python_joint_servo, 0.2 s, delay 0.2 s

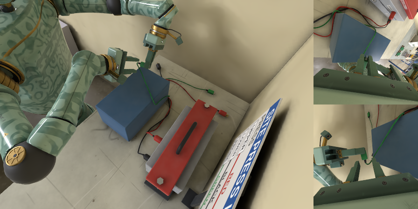R joints 104 51 -88 134 -143 61 -63, 475 -65 248, 62 57 -54, -24 -52 -82, 35. L joints 97 4 -69 53 150 -117 67, 528 -46 231, -31 -48 -82, -34 -74 57, 11. Torso joints 322. Base. Camera 546 -569 742, 3 54 -84, 100 0 3
right.servo_j([1.819, 0.893, -1.540, 2.345, -2.488, 1.059, -1.105])
right.gripper.move(0.035)
left.servo_j([1.690, 0.077, -1.203, 0.931, 2.619, -2.048, 1.164])
left.gripper.move(0.011)
torso.move(0.322)
base.move(0.000, 0.000, 0.000)

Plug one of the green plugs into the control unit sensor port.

right.servo_j([1.819, 0.895, -1.539, 2.345, -2.486, 1.057, -1.106])
left.servo_j([1.691, 0.075, -1.204, 0.928, 2.621, -2.051, 1.165])
left.gripper.move(0.000)
base.move(-0.007, -0.010, 0.070)
